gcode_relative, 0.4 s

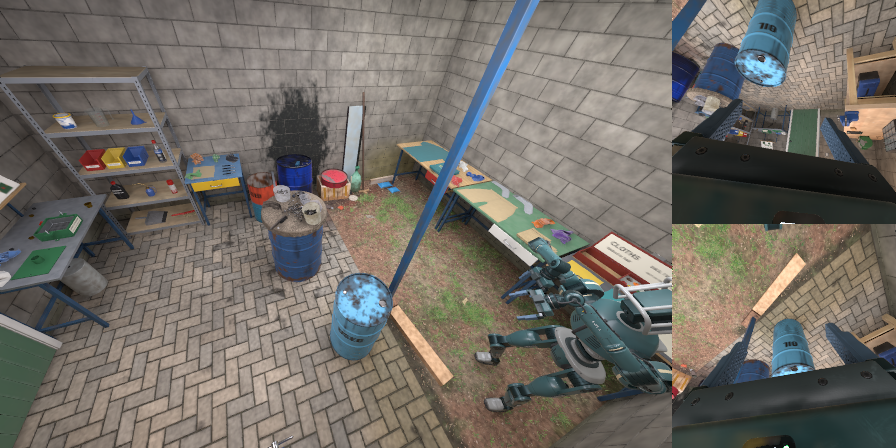R 381 -189 459, 18 1 -98, -1 100 0, 110. L 605 15 563, 67 -10 -74, 15 99 0, 110. Base. Camera 1497 617 1540, 2 -72 -69, -99 -10 7

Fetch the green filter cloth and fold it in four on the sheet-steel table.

M100 (base) 5.6 66.1 3.1
